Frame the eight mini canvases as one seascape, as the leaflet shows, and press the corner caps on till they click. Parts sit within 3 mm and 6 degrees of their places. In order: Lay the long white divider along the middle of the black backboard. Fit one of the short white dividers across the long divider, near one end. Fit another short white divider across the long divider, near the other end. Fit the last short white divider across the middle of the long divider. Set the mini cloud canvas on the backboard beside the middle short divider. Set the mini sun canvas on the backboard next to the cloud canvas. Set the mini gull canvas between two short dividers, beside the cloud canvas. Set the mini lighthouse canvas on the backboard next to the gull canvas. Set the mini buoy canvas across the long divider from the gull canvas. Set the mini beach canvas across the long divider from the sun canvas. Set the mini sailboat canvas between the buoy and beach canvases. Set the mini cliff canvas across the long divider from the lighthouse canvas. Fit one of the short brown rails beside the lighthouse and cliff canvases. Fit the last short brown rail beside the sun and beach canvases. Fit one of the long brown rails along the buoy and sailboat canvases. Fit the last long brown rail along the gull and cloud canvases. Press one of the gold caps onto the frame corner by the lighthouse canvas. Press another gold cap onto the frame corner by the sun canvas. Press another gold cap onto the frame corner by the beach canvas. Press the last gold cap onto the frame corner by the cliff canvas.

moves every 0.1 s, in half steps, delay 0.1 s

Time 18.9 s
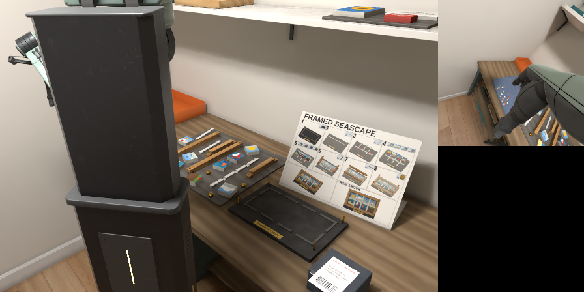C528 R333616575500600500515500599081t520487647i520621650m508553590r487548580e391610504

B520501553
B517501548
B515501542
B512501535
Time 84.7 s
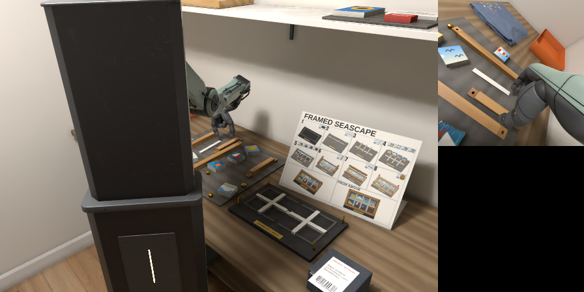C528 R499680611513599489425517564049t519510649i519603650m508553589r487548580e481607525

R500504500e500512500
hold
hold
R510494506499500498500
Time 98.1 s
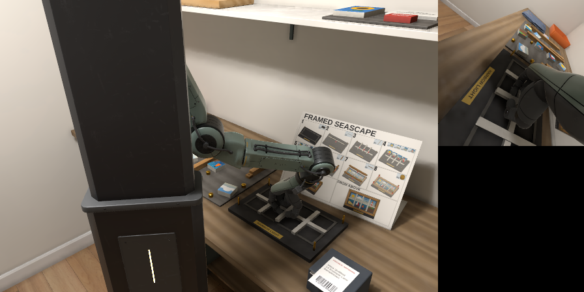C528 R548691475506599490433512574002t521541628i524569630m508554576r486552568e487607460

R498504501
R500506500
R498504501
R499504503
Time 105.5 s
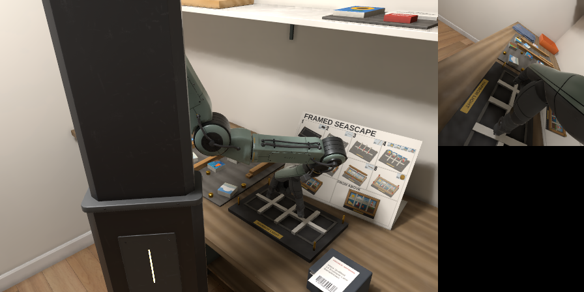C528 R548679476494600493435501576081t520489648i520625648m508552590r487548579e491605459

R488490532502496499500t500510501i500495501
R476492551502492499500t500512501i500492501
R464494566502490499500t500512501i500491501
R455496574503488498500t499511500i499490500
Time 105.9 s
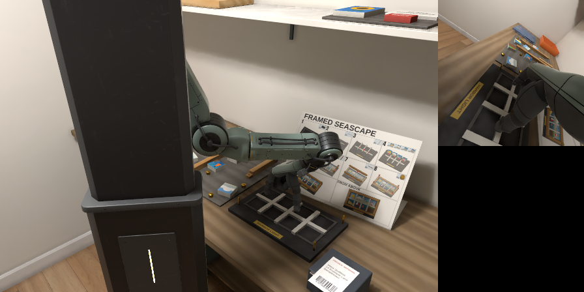C528 R545677482495600494432501573070t520497649i520619650m508552590r487548579e488606461

R445500573503488498500t500511500i500490500
R437500571503488498500t500511500i500490500
R431500565506488499500t500505500i500490500
R425500559506486499500t500503500i500494500
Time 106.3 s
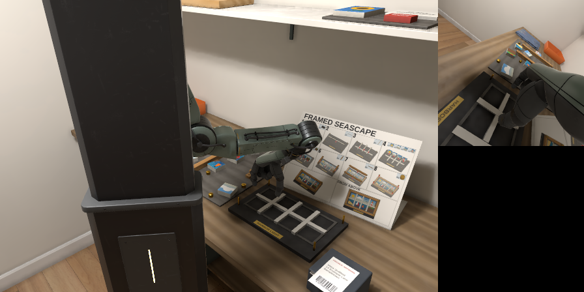C528 R533676499497600495425501567050t519511649i520607650m508552590r487548579e478609466

R421500552506486499500t500502500i500495500
R417502545506488499500t500501500
R415504537504488500500t500506500i500493500m500500497r500501498
R423506526504490500500t500499500i500499500m500501500r500500501
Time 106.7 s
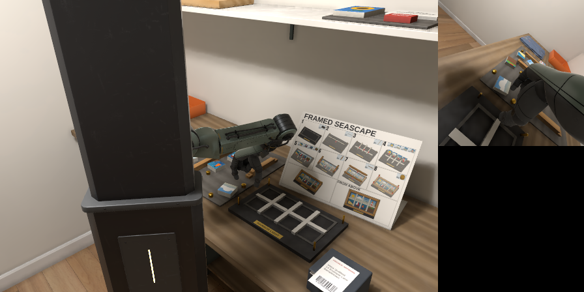C528 R516677511499600498419501559043t519514649i520599650m508552590r487548579e465612465

R439508514504492500500t500499500m500500501r500500501
R458508508t500498500i500502500
R474508503501498502500
R489506501
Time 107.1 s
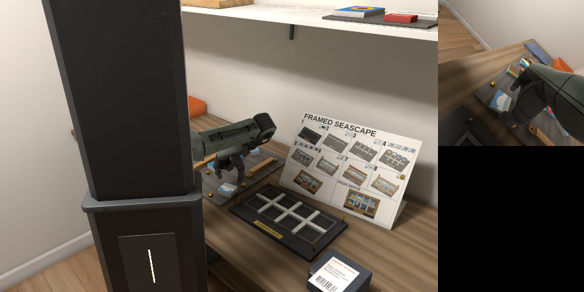C528 R502678515500600500415501553042t519514649i520598650m508552590r487548580e456613462

hold
hold
hold
R500520500
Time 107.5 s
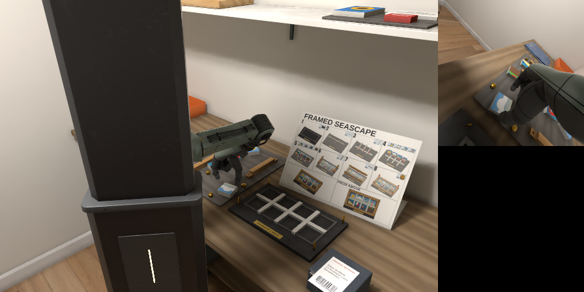C528 R501679515500600500415500553041t519515649i520598650m508552590r487548580e455613462

R500540500502498499500
R500540500
R502530499t500502500i500498500
R500520500t500505500i500495500
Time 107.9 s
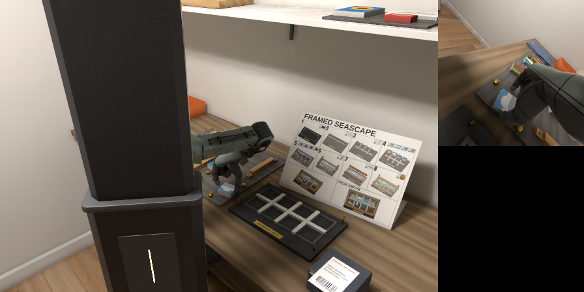C528 R501686515500600500415500552041t519515649i520598650m508552590r487548580e456613462

R500514500
Rt500504500i500495500
Rt500504500i500495500
Rt500504500i500499500
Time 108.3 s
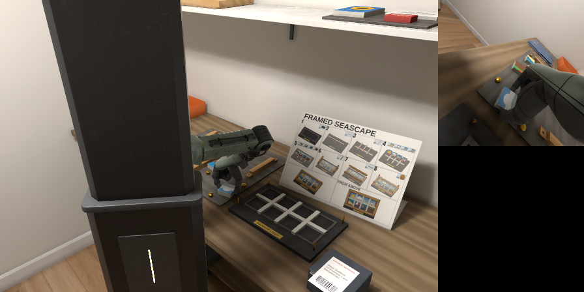C528 R501689515500600500415500552034t519519649i520592650m508552590r487548580e456613462

Rt500502500i500498500m500500499r500500499
Rt501506499i501494499m500500497r500500497
Rt501509499i501489499m500499496r500500496
R500498500i501490499m500500496
R500482500t501511499i501489499m500500496r500500496
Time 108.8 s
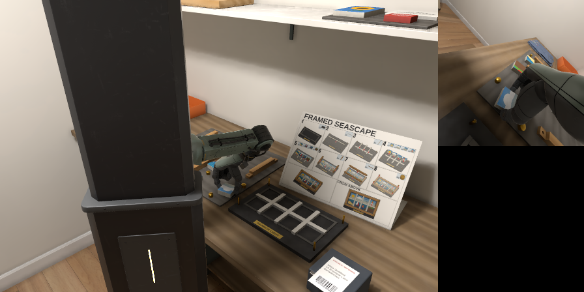C528 R501689515500600501415500552032t519520649i520591650m508552587r487548577e456613462

R500464500500502500500m500500496
R505456497500510500500m500500496r500500497
R509458495498520501500m500500496r500501497
R514470492498530501500
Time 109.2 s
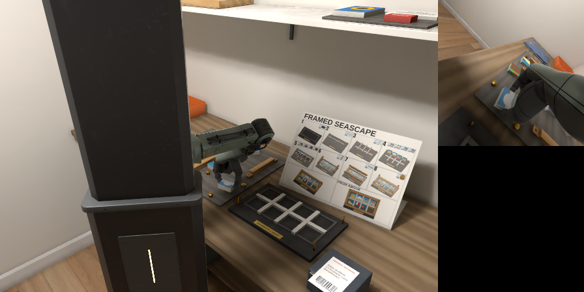C528 R502681515500600500418500557032t520521649i520591650m508552582r487548573e455613461

R518482492500534500500m500500496r500501497
R520488491500536500500
R520492491500538500500m500501497r500501497
R518494492500536500500
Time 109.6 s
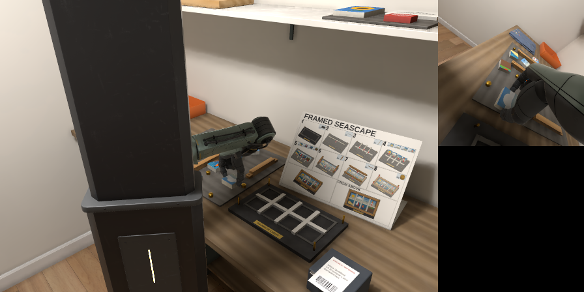C528 R506677513500600500436500577032t520521649i520591650m508552577r487550570e451614459

R518494492499536498500
R518496492499536498500t500510498m500501499r499501499
R520496491502536499500
R520496491502536499500
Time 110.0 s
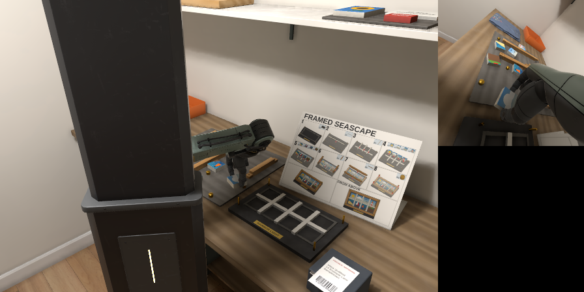C528 R510676511500600500460500592033t520521649i520591650m508554576r486551568e447614458

R518496492499536498500
R518498492499536498500
R518500492500538500500
R520500491500538500500
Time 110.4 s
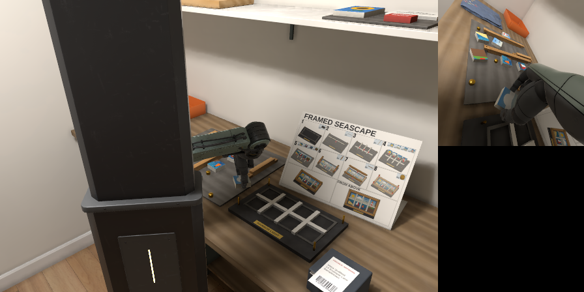C528 R514675509500600500488500599033t519521648i520591650m508554576r486551567e441613456

R517500490499536498500
R518498492499536498500
R518500492499536498500
R518500492499536498500
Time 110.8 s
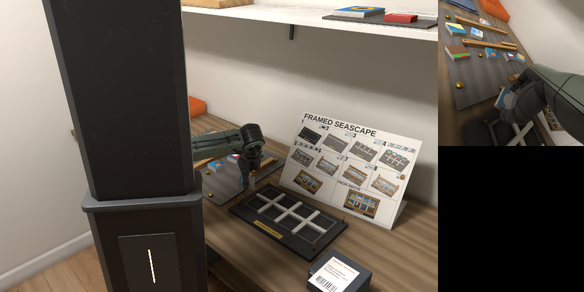C528 R519675507500600500517500599033t519521648i520591650m508554576r486551567e437613455

R520500491501536497500
R518500492502536499500
R518500492500536500500
R520498491499536498500
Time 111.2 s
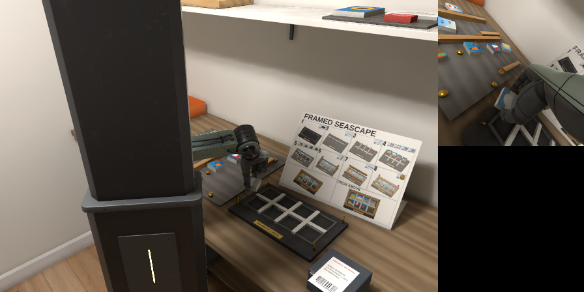C528 R523675505500600500543500590033t519521648i520591650m508554576r486551567e432612454

R518500492499536498500
R518500492499536498500
R518500492499538498500
R518500492499538498500
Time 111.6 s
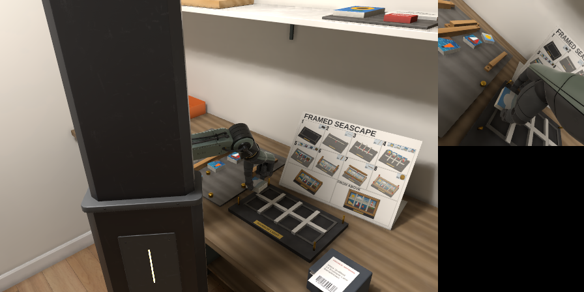C528 R528675503500600500567500574033t519521648i520591650m508554576r486551567e429611453

R518500492500536500500
R518500492500536500500
R520500491499536498500
R518500492499536498500
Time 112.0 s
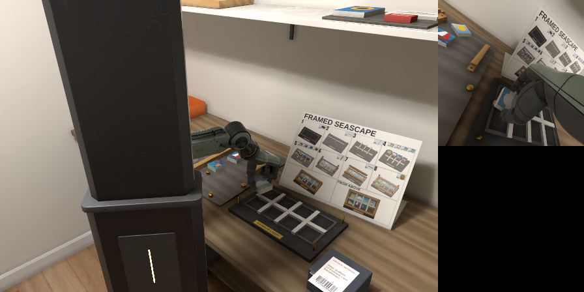C528 R532675501500600500585501552033t519521648i520591650m508554576r486551567e429611451

R520498491499536498500
R520498491500536500500
R518500492500538500500
R518500492499538498500
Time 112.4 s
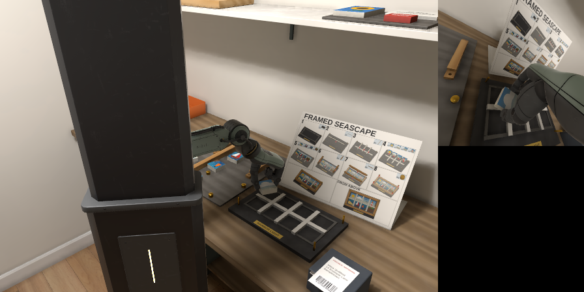C528 R536675499500600500597500526033t519521648i520591650m508554576r486551567e431611450

R518500492497536499500
R518502492498536501500
R521502493500536500500
R521502493500536500500
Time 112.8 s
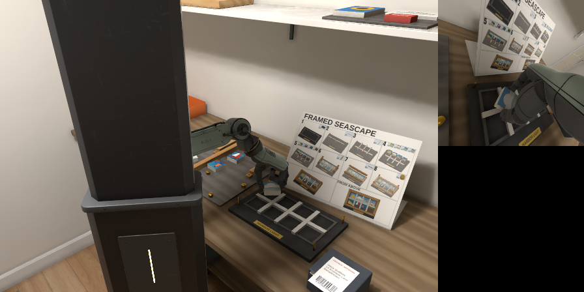C528 R541675497500600500600500497033t519521648i520591650m508554576r486551567e435612451

R518502492500538500500
R518502492498538501500
R520502491498536501500
R520504491500536500500
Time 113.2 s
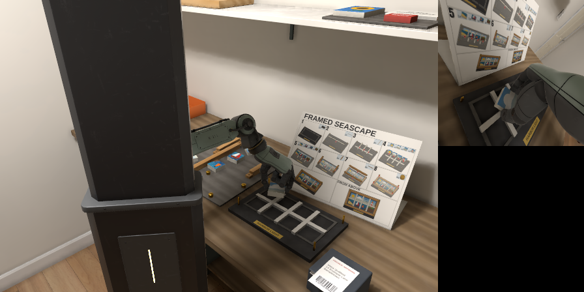C528 R545676496499600500595500469033t519521648i520591650m508554576r486551567e442613454

R518504492499536498500
R518506492498536501500
R518506492498536501500
R518508492498534501500
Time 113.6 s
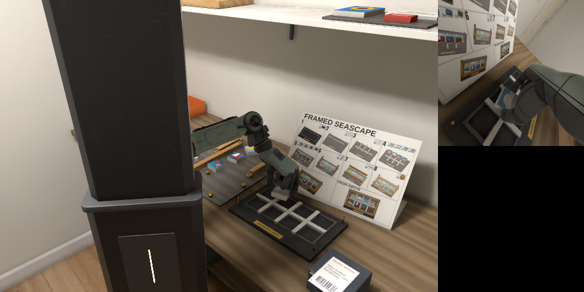C528 R549677494500600500583500444033t519521648i520591650m508554576r486551567e449614459

R517512493500528500500
R511518496500520500500
R505522497498512501500
R502518499
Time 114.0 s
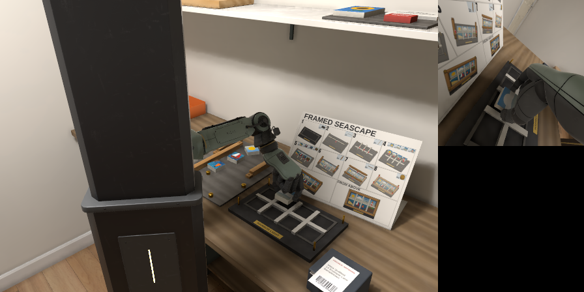C528 R552680492500600500570500429033t519521648i520591650m508554576r486551567e456613463

R500512500
R500508500
hold
hold
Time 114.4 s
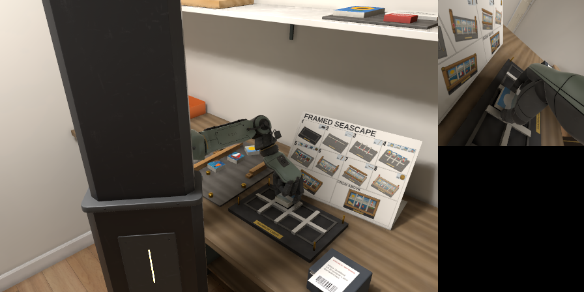C528 R553683492499600499569500428033t519521648i520591650m508554576r486551567e458613464

R500500500
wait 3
R501502502501500497500
R504506502
R503508501499502498500
R500506500
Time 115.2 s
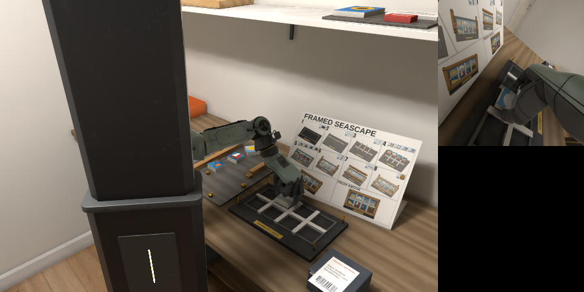C528 R553684493501600500569499428033t519521648i520591650m508554576r486551567e458613464

R500506500500500500500
R500506500
R500504500t502510499
hold
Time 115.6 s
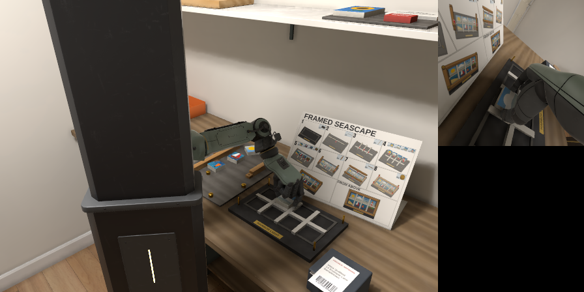C528 R553685493501600499569499428033t519521648i520591650m508554576r486551567e458613465

R500502500
hold
hold
R500500500t500508499i500492499
R500498500t500503500i500497500
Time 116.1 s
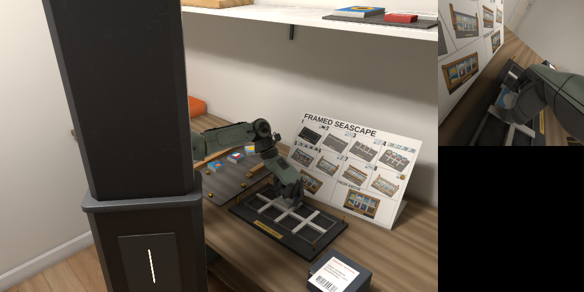C528 R553686493501600499569499428033t520521648i520591650m508554576r486551567e458613465

Rt500499500i500501500
hold
Rt500499500i500501500
R500496500t500499500
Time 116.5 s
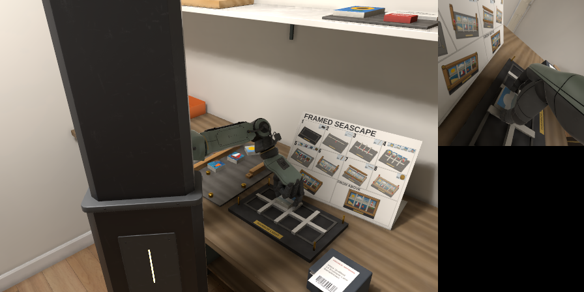C528 R553685493501600499569499428035t520519649i520592650m508554576r486551567e458613465

R500482500t500497500i500503500
R499466505500498500500t500498500i500501500
R492462534500490500500t500496500i500505500m500499505r500499504
R485470566500480500500t500498500m500498508r501497507
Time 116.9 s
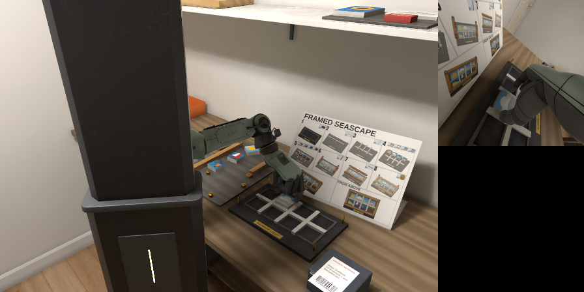C528 R553680494501600500570499429038t520517649i519594650m508554576r486551567e458613464

R479482588500474500500i500503500m500498509r501497508
R479492600501472502500m500500507r500499507
R479496604501470502500m500501506r500500505
R479498604501470502500r500500504
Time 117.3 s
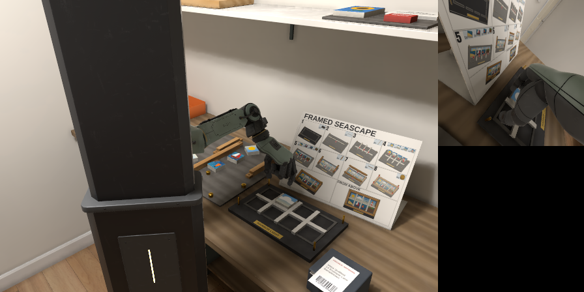C528 R548677514501600499583499444041t520515649i519598650m508552586r487548577e458613467

R476500603501470502500
R477500605503470501500m500500501
R477500605503470501500
R477500605501468502500
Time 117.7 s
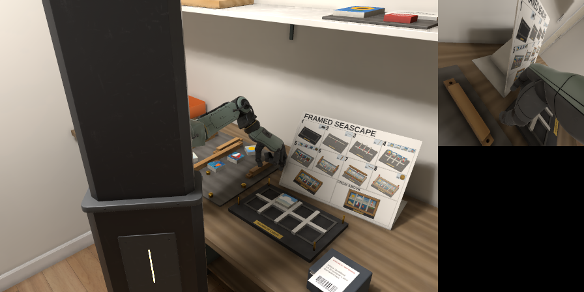C528 R543677537501600499594499465041t520515649i519598650m508553589r487548580e461612474

R479500604501468502500
R478500602503470501500
R476500603503470501500
R476500603503470501500
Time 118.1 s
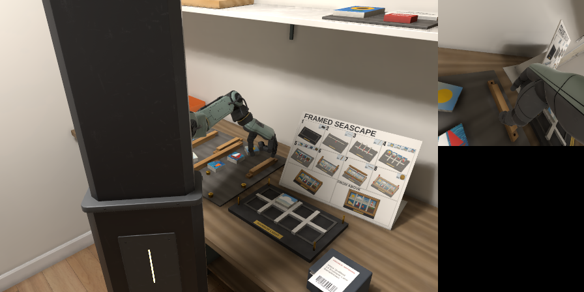C528 R538677560501600499599499488041t520515649i519598650m508553589r487548580e464609484

R479500604503470501500
R480500601501470502500
R482504589501474502500
R485506571503480501500
